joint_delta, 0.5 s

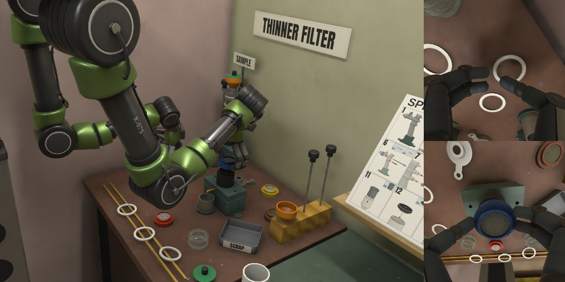R joints -15 16 100 39 -101 117, 533 -32 143, 0 0 -100, 1 -100 0, 50, tips 0 -34 132, 12 32 133, -12 34 133. L joints -4 -4 105 -28 -73 -135, 490 243 31, 0 0 -100, 77 64 0, 13, tips 0 16 129, 12 -15 131, -12 -15 131. Torso joints 659. Base. Camera -112 -847 695, 52 74 -42, 83 -56 5

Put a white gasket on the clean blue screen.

R493488510497507511485t500506499i500496499m500495499 L500500500500500500501t500500500i500500500m500500500
